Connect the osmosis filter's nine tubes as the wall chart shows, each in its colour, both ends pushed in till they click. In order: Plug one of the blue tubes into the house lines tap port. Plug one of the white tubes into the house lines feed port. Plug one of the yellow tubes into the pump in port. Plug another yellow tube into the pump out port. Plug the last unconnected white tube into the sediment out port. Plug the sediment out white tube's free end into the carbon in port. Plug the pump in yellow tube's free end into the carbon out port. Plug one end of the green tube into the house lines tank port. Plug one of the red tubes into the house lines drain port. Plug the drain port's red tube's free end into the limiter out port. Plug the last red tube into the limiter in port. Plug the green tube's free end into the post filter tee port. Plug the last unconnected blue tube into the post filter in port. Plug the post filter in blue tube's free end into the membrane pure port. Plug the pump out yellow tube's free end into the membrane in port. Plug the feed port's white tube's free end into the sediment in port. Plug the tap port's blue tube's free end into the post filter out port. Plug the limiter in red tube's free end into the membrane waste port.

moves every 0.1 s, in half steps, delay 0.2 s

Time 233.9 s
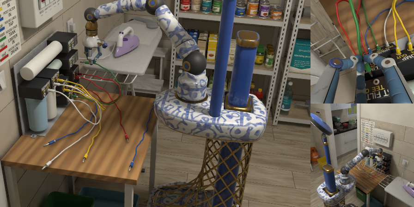C528 R423706747497600500409497459002t500492645i509506646m493499642e502624731

R498500499501500503500t500506497i489493494m506501498
hold
Rt500507496
hold
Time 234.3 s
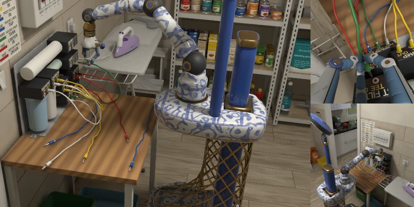C528 R421706748496600501409496459002t500491646i510506646m493499642e502624731

hold
R494500501501496503500t500508496i487492492m508500497
R489500502502494504500t500509495i486491491m509499496
R486500503503490507500i485491491
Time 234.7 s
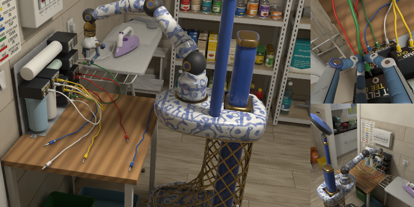C528 R421706748495600501409496458002t500491646i510506646m493500642e502624731

R483500503502488508500
R482498502501492506500
R482500502
R482500502502500501500
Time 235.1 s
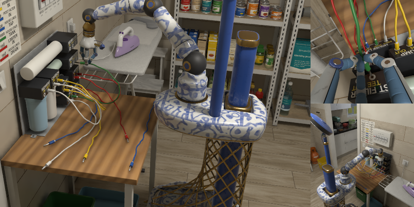C528 R417706748490599502413492452002t500491646i510506646m493499642e501625732

R482500505
R483500503
R484500502m509499496
R490498501t500505497i490494494m504501499
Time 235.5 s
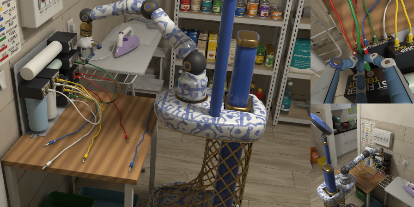C528 R413706749490599502413492452002t500491646i510506646m494499642e498628731

R494500501t500498499i498499498m496506502
Rt500493501i504503500m491509504
Rt500492501i505504500m490510505
Rt500493501i504503500m491510505
